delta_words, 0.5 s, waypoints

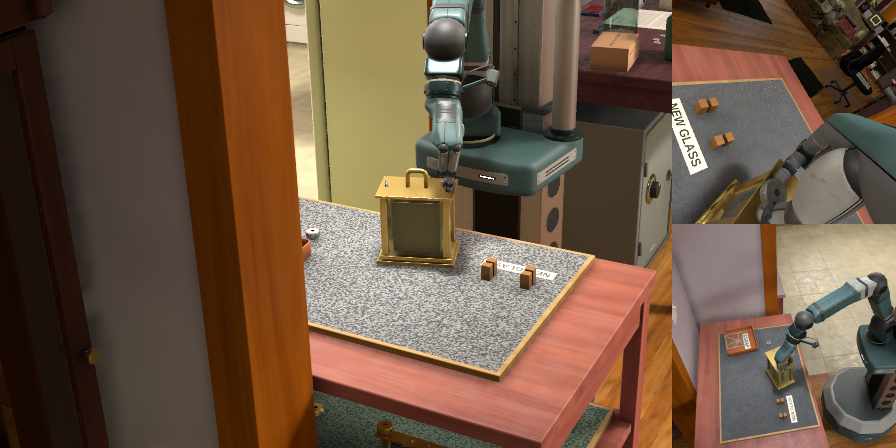R 153 737 1694, -4 99 10, -12 10 -99, 12, tips 15 27 124, 16 64 125, 7 44 65. Base. Camera 897, -2 43 90, 100 5 0

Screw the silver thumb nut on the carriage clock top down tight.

R right 3 down 2 away 3 tipnear 7 ccw 41 tipleft 31 open 4t500499500i499503500m500500506 B500500500
